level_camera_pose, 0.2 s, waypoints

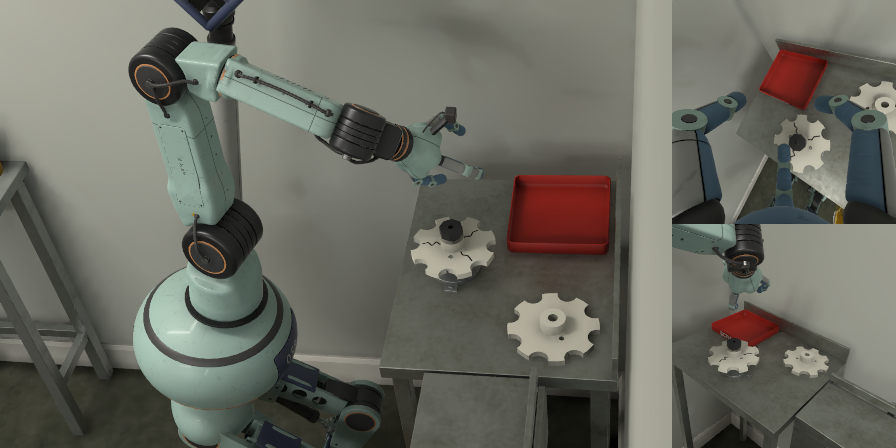R 24 1161 1423, 61 68 41, -14 60 -79, 83, tips 0 -55 147, 41 24 147, -41 24 147. Camera 1425, -11 66 74, 99 16 0
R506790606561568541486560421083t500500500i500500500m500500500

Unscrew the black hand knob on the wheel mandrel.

R505797609548579538462557428074t500509500i496497500m504497500
